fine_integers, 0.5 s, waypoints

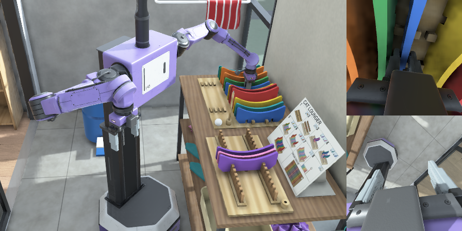R 329 -428 419, 0 0 -100, 0 -100 0, 94. L 292 718 62, 0 0 -100, 68 -73 0, 20. Base. Camera 1026 -1141 1244, -46 67 -59, 81 59 4
32893,-42811,41910,31411,11,41,9400,29218,71781,6239,-29195,-11540,-60,1981,0,0,0

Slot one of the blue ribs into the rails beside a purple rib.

32890,-42848,41893,31411,6,45,9400,29181,71777,6261,-29180,-11540,-77,681,2,1,8
